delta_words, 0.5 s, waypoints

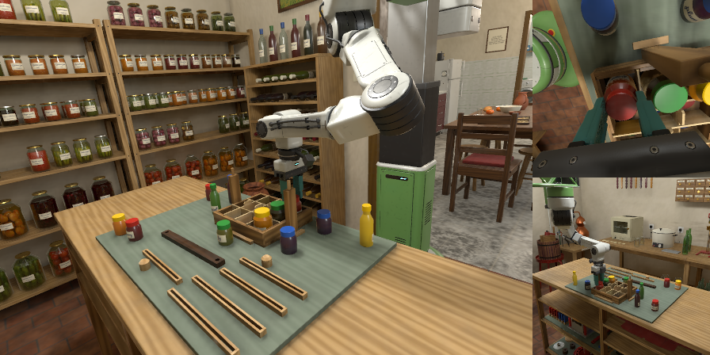R 51 332 861, -1 100 0, -74 0 -67, 43. Base. Camera 430, -3 29 96, 100 9 0

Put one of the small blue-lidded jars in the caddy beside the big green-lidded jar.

R down 1 tipaway 0 open 15 B500500500
